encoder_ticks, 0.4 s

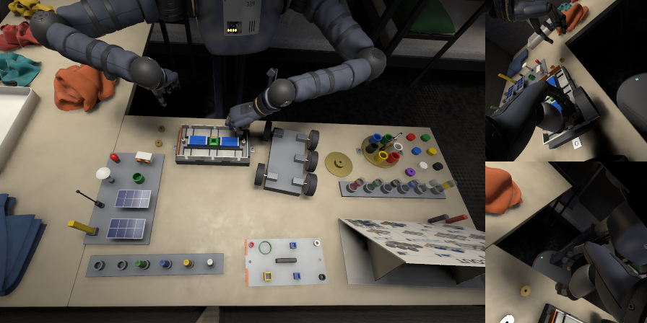R joints 78 74 -80 129 122 -105 -109, 271 -291 133, 0 0 -100, -98 19 0, 43, tips 15 18 124, 24 76 125, 7 76 125, -10 40 66, -21 39 59. L joints 78 25 -87 105 97 -58 -27, 402 -53 87, -4 1 -100, 21 98 0, 18, tips 15 -31 124, 24 -64 125, 7 -63 125, -10 -43 56, -22 -42 51. Torso joints 701. Base. Camera 864 -182 744, -44 15 -89, 20 98 6
2941,2888,1140,3511,3432,848,804,43,15,18,124,24,76,125,7,76,125,-10,40,66,-21,39,59,2938,2332,1060,3244,3151,1387,1746,18,15,-31,124,24,-64,125,7,-63,125,-10,-43,56,-22,-42,51,701,0,0,2048

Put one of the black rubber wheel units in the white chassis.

2941,2888,1140,3511,3432,848,804,43,15,18,124,24,76,125,7,76,125,-10,40,66,-21,39,60,2933,2331,1058,3241,3148,1389,1742,3,16,-41,121,23,-59,123,6,-58,123,-10,-44,56,-22,-42,51,701,0,0,2048
